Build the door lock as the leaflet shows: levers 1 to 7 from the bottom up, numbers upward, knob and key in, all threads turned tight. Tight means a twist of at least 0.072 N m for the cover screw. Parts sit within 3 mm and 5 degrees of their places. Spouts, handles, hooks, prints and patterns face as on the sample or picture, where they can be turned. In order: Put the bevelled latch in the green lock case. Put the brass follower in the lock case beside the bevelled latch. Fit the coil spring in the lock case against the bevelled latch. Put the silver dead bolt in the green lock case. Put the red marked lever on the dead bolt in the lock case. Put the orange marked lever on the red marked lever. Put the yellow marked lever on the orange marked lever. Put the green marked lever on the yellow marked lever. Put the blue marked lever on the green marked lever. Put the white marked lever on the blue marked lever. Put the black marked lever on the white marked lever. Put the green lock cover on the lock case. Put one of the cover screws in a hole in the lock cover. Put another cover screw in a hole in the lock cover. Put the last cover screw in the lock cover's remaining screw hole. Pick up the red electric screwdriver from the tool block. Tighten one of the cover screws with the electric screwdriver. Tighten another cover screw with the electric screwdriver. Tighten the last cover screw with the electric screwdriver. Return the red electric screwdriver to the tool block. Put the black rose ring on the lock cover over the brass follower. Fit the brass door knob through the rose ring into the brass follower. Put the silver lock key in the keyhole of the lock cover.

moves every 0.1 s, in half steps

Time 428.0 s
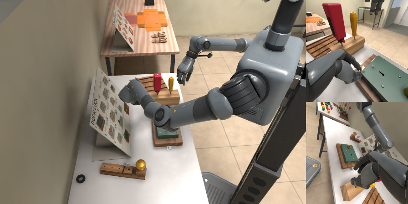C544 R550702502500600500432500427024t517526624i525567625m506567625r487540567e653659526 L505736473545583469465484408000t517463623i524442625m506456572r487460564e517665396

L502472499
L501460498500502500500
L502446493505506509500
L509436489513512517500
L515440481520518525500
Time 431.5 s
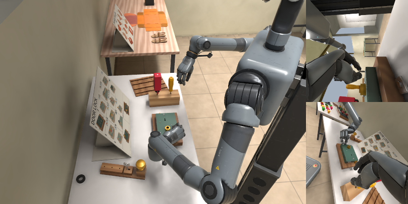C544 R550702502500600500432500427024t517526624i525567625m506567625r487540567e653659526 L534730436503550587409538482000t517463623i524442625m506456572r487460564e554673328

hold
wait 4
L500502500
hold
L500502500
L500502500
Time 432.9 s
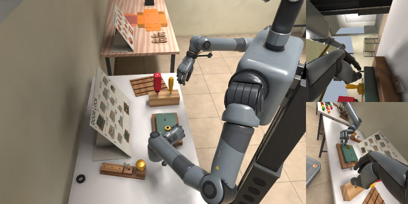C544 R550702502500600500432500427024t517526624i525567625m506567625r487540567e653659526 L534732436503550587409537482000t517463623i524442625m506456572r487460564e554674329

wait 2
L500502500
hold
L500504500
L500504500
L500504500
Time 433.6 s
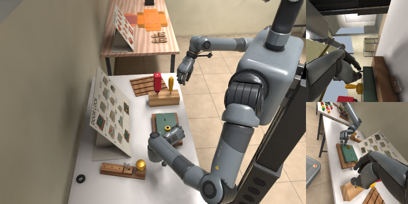C544 R550702502500600500432500427024t517526624i525567625m506567625r487540567e653659526 L534733436503550587409537482000t517463623i524442625m506456572r487460564e554674329

hold
L502502499
hold
hold
hold
Lt500499500
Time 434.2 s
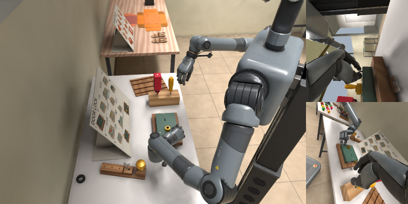C544 R550702502500600500432500427024t517526624i525567625m506567625r487540567e653659526 L534733436503550587409537482000t517463623i524442625m506456572r487460564e554674329

Lt501500500i500501500
Lt500501500i500499500
Lt500502500i500498500
Lt500503500i500497500
Lt500503500i500497500
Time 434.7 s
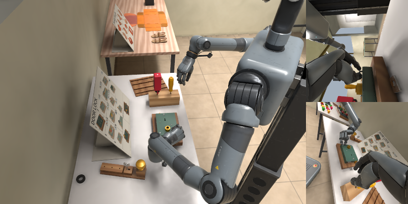C544 R550702502500600500432500427024t517526624i525567625m506567625r487540567e653659526 L534733436503550587409537482000t517465623i525440625m506456572r487460564e554674329

Lt500504500
hold
hold
Lt501503500
hold
hold
Lt501502501
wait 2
L498494501
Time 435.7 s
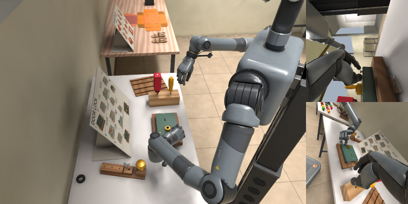C544 R550702502500600500432500427024t517526624i525567625m506567625r487540567e653659526 L534733436503550587409537482004t517468623i525438625m506456572r487460564e554674329

L498484501
L500474500m500500501r500500501
L498466501e492486486
L483458505m500500502r500500502
L467458510t499500500
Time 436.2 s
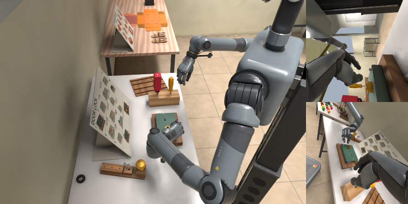C544 R551702502500600500432500427024t517526624i525567625m506567625r487540567e653659526 L532724436503550587409537481006t517469624i525438625m506456574r487460566e552671327

L465476510
L473498508m500500501r500500501
hold
L499502502
hold
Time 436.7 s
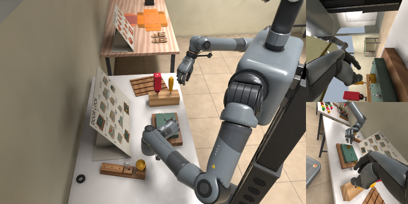C544 R550702502500600500432500427024t517526624i525567625m506567625r487540567e653659526 L527723438503550587409538482006t516469624i525438625m506456575r487460567e549672329

hold
hold
Lt500504501i501494501m500500504
Lt500517502i502479503m500495522
Lt500532501i503465501m500473542
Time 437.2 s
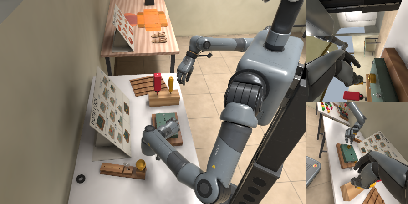C544 R550702502500600500432500427024t517526624i525567625m506567625r487540567e653659526 L527723438503550587409538482022t516479625i526425628m506455589r487460567e549672329

Lt501535498i503464497m500448543
Lt501528496i502476495m500448526
Lm500462508
Lt500507498m500481500
hold
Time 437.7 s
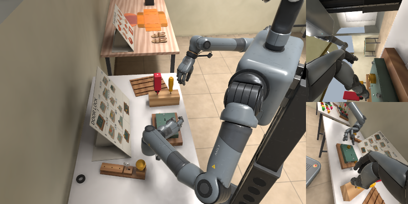C544 R550702502500600500432500427024t517526624i525567625m506567625r487540567e653659526 L527723438503550587409537482096t517512622i529397625m506395625r487460567e549672329

hold
L499472502500498500500t500492502i500501500m500503500
L498444509496494501500t500486502i499506500m500509500
L496430535484484501500t500483501i499510500m500512500e481468477
L491426561473470502500i499509499m500512500e460462485
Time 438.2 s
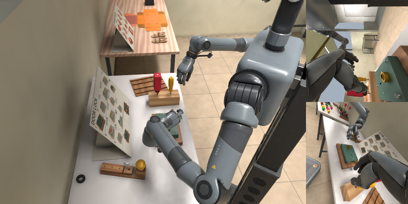C544 R550702502500600501432500427024t517526624i525567625m506567625r487540567e653659526 L526713441498555584410536474080t517500624i528405626m506401624r487460567e548668325

L490434572473464500500t500490499i499508499m500512500e446460495
L490444572474466497500i499509500m500512500e436466510
L490450572474466495500t500494500i500501500m500502500r500500499e438482529
L490454572475466493500t499498500i500501500m500501500r500501500e458514548
L490456572474464491500t499498501m500501500r500500501e480548568
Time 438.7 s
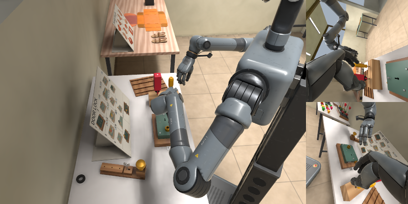C544 R550702502500600501432500427024t517526624i525567625m506567625r487540567e653659526 L522699460476575562426527439059t517489623i527413625m506413625r487460566e533663331

L488456579474460489500i500502500r500500499e489570599
L484456588471456486500e485570627
L481460593469454480500t500501500i500503500m500502500r500499500
L481464593472454477500t500500499i500501500m500501500r500499500
L481470593476456474500r500500499
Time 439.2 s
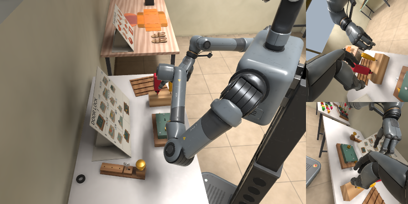C544 R550702502500600501432500427024t517526624i525567625m506567625r487540567e653659526 L517688485473593525464514408056t516488624i527416625m506416625r487459566e527676365

L481474591477456471500t500501500i500501500m500501500r500501501
L482480589479456471500
L482488587483456470500r500500501
L483500578487462470500
L485512563491470476500e493470562
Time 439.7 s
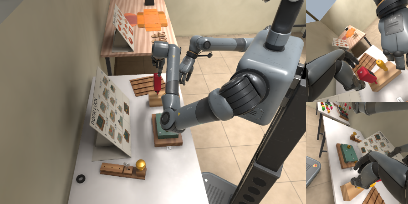C544 R550702502500600501432500427024t517526624i525567625m506567625r487540567e653659526 L513685505493600502501502400056t516490624i527417625m506417625r487460567e524671398

L490522536496480487500e489478528
L495530512
L498524499502498499500
hold
hold
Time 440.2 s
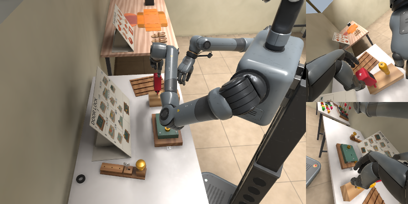C544 R550702502500600501432500427024t517526624i525567625m506567625r487540567e653659526 L512690510500600500511500401056t516490624i527417625m506417625r487460567e523669401

hold
hold
L495512504
L489522505499502498500
L492524502
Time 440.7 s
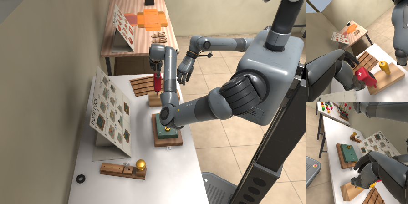C544 R550702502500600500432500427024t517526624i525567625m506567625r487540567e653659526 L510693511500600500510500400056t516490624i527417625m506417625r487460567e523669402

L496522501500500500500
L500524500
L500524500
L499524498
L499522498
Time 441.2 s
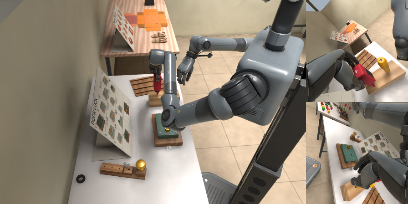C544 R550702502500600500432500427024t517526624i525567625m506567625r487540567e653659526 L510700511500600500510500401056t516490624i527417625m506417625r487460567e525670401

L500522500
L500522500
L502514499
hold
hold
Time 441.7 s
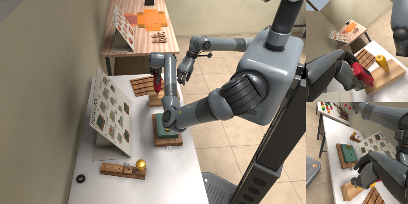C544 R550702502500600500432500427024t517526624i525567625m506567625r487540567e653659526 L510703511500600500510500400056t516490624i527417625m506417625r487460567e526671400

hold
Lt500496500i500505500m500505500
hold
Lt500496500i500505500m500505500
Lt500496500i500505500m500505500
Lt500496500i500505500m500505500
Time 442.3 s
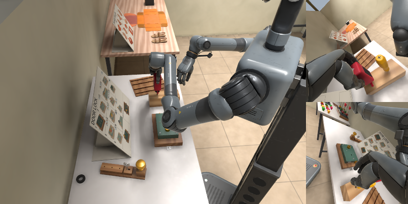C544 R550702502500600500432500427024t517526624i525567625m506567625r487540567e653659526 L510703511500600500510500400046t516485624i526423625m506423625r487460567e526671400

Lt500496500i500505500m500505500
Lt500496500i499505500m500505500
Lt500501500i499505500m500505500
Lt501494499i500503499m500502499
Lt502481496i499507498m500507497r500500498
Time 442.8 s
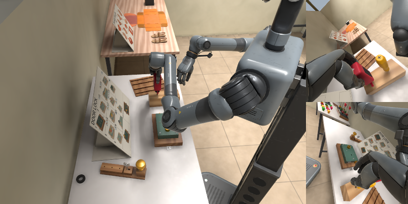C544 R550702502500600500432500427024t517526624i525567625m506567625r487540567e653659526 L510703511500600500510500400039t516484624i526428625m506428625r487460567e526671400

Lt503468492i499512497m500512496r500500497
Lt503467490i499515496m500514495
Lt503467490i499517496m500516495r500500497
Lr500500497
hold
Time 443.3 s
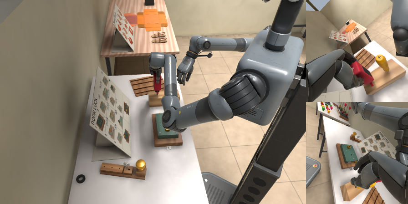C544 R550702502500600500432500427024t517526624i525567625m506567625r487540567e653659526 L510703511500600500510500400036t516480623i526428625m506428625r487460562e526671400

Lr500500497
hold
L500496500
L500488500m500517494r500499498
L500476500
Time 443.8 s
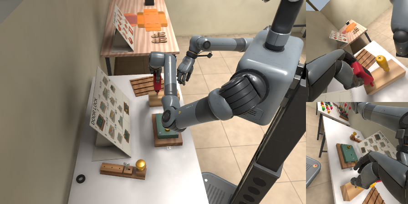C544 R550702502500600500432500427024t517526624i525567625m506567625r487540567e653659526 L510702511500600500510500400036t516480623i526428625m506428625r487459559e526671400

L500468500
L499462498r500499498
L502456499
L502450499
L500444500
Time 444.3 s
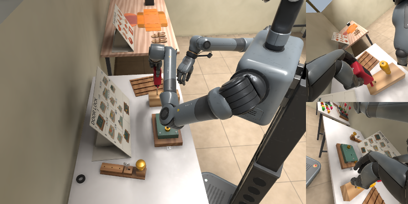C544 R550702502500600500432500427024t517526624i525567625m506567625r487540567e653659526 L510691511500600500510500401036t516480623i526428625m506428625r487458556e523669402

L503436495500506500500
L504428486500516500500
L510438462500540500500
L517466428500576500500
L521488406500598500500
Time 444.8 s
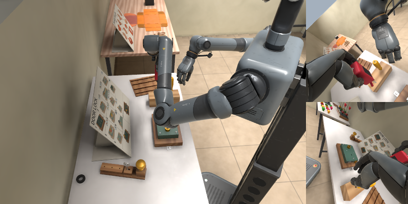C544 R550702502500600500432500427024t517526624i525567625m506567625r487540567e653659526 L513677500499600500469499405036t516480623i526428625m506428625r487458556e517664399

L521496400500606500500
L521498400499610498500
L524498403499608498500
L522502412499600498500e462454471
L519510422498588499500e448430465
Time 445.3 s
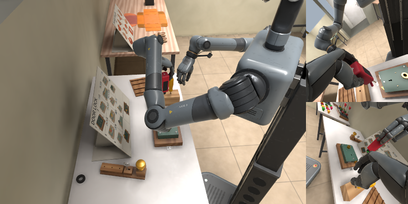C544 R550702502500600500432500427024t517526624i525567625m506567625r487540567e653659526 L519678474499600501404499473036t516480623i526428625m506428625r487458556e509657389

L512520440498562499500e458434471
L506530469499530498500e480466483
L502528491e496494493
hold
hold
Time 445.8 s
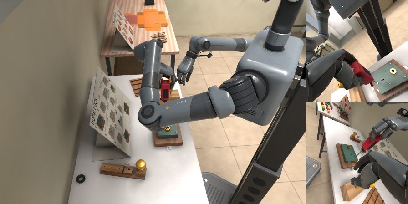C544 R550702502500600500432500427024t517526624i525567625m506567625r487540567e653659526 L520684468500600500400500494036t516480623i526428625m506428625r487458556e504650384

hold
hold
L501504496
L501510496
L501508496
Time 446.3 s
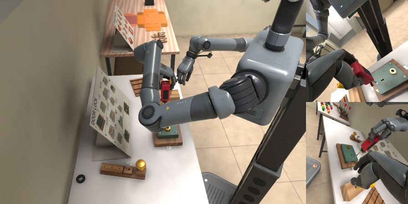C544 R550702502500600500432500427024t517526624i525567625m506567625r487540567e653659526 L520685468500600500400500493036t516480623i526428625m506428625r487458556e504650384

L499504498
hold
hold
hold
L501500498
L501504498
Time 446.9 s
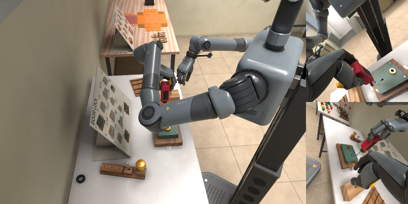C544 R550702502500600500432500427024t517526624i525567625m506567625r487540567e653659526 L520686467500600500400500493036t516480623i526428625m506428625r487458556e504650383

L499504498
L500502500
L500502500
L502504499
L502504499
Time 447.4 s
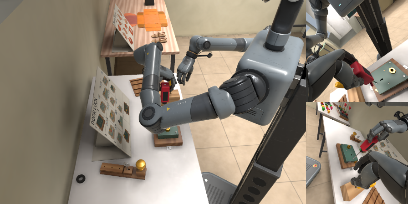C544 R550702502500600500432500427024t517526624i525567625m506567625r487540567e653659526 L520688467500600500400500493036t516480623i526428625m506428625r487458556e505651383

L500504500
L500508500
L502510499
Lt505468490r500499500
L499508498
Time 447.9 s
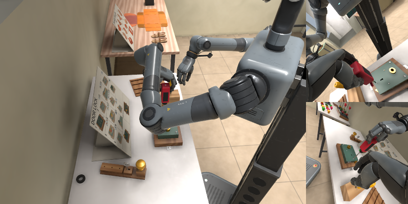C544 R551702502500600501432500427024t517526624i525567625m506567625r487540567e653659526 L520689467500600501400500493036t516480623i526428625m506428625r486458556e505651383

hold
hold
hold
hold
hold
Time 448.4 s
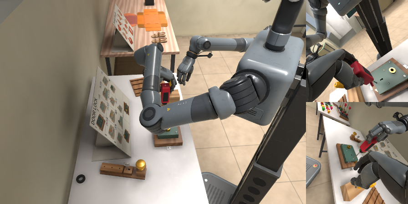C544 R551702502500600500432500427024t517526624i525567625m506567625r487540567e653659526 L520689467500600501400500493036t517480623i526428625m506428624r486457556e505651383

hold
hold
hold
hold
hold
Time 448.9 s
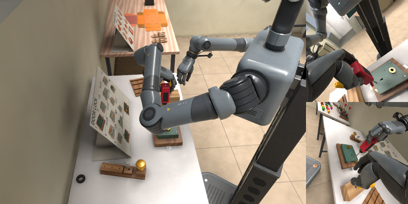C544 R550702502500600500432500427024t517526624i525567625m506567625r487540567e653659526 L520689467500600500400500493036t517480623i526428625m506428624r486457556e505652383

hold
hold
hold
L500508500
hold
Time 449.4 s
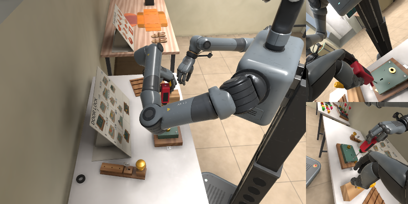C544 R550702502500600501432500427024t517526624i525567625m506567625r487540567e653659526 L520689467500600501400500493036t517480623i526428625m506428624r486457556e505652383

hold
L498508499
hold
Lt503468490
hold
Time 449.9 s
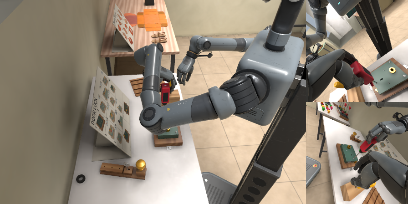C544 R551702502500600501432500427024t517526624i525567625m506567625r487540567e653659526 L520689467500600501400500493036t517480623i526428625m506428624r486457556e505652383

hold
hold
hold
hold
hold
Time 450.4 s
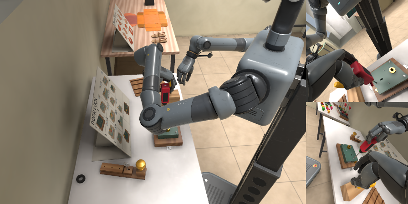C544 R551702502500600501432500427024t517526624i525567625m506567625r487540567e653659526 L520689467500600501400500493036t517480623i526428625m506428624r486457556e505652383

hold
L500508500
hold
hold
hold
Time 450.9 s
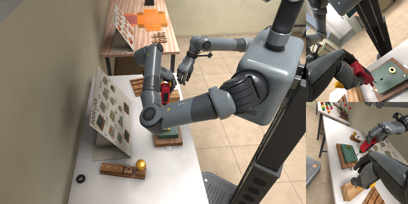C544 R551702502500600501432500427024t517526624i525567625m506567625r487540567e653659526 L520689467500600501400500493036t517480623i526428625m506428624r486457556e505652383

hold
hold
hold
L499508498
hold
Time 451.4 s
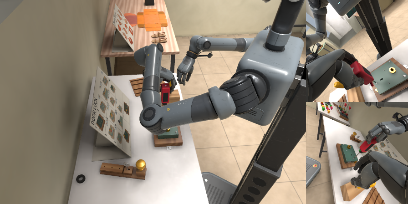C544 R551702502500600500432500427024t517526624i525567625m506567625r487540567e653659526 L520689467500600500400500493036t517480623i526428625m506428624r486457556e505652383

hold
hold
hold
hold
hold
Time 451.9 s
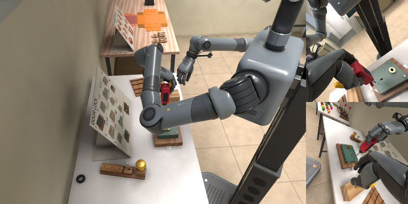C544 R551702502500600500432500427024t517526624i525567625m506567625r487540567e653659526 L520689467500600501400500493036t517480623i526428625m506428624r486457556e505652383

hold
hold
hold
L498508501
hold
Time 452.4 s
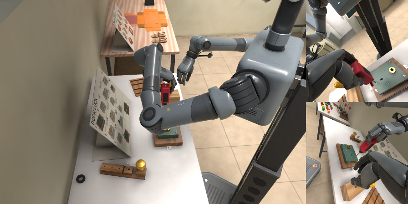C544 R551702502500600501432500427024t517526624i525567625m506567625r487540567e653659526 L520689467500600501400500493036t517480623i526428625m506428624r486457556e505652383

hold
L499508498
Lt502468490
hold
hold
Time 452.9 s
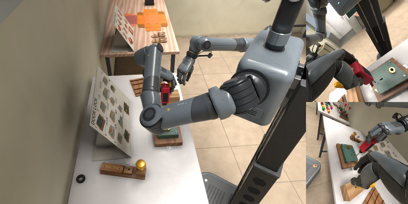C544 R551702502500600501432500427024t517526624i525567625m506567625r487540567e653659526 L520690467500600501400500493036t516480623i526428625m506428624r486457556e505652383

hold
hold
L500508500
hold
L500510500
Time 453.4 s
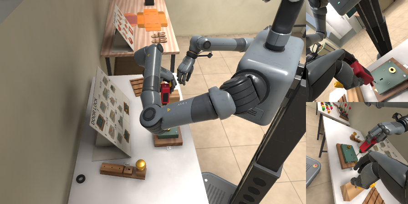C544 R551702502500600501432500427024t517526624i525567625m506567625r487540567e653659526 L520690467500600501400500493036t516480623i526428625m506428624r486457556e505652383

hold
hold
hold
Lt498467490m500513495
hold
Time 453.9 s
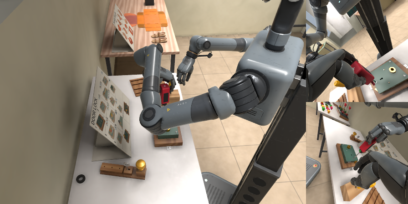C544 R550702502500600500432500427024t517526624i525567625m506567625r487540567e653659526 L519690468500600501400500492035t523482624i526428625m506432624r486457556e505652383

Lt493466490m500511496
hold
L503508497
L501502498498500499500t492466489
L501496498498494499500
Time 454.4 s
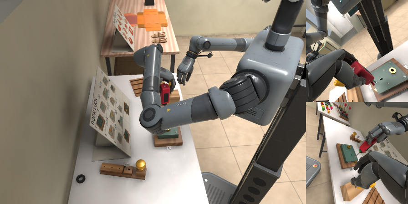C544 R550702502500600500432500427024t517526624i525567625m506567625r487540567e653659526 L519689467500600499401500489035t521481624i526428625m506431624r486457556e505652383

L501494498500484500500
L501494498502480499500t493467489i499518495
L502492499502480499500
L502492499500484500500
L502490499500488500500t498468490i499517495m500516494
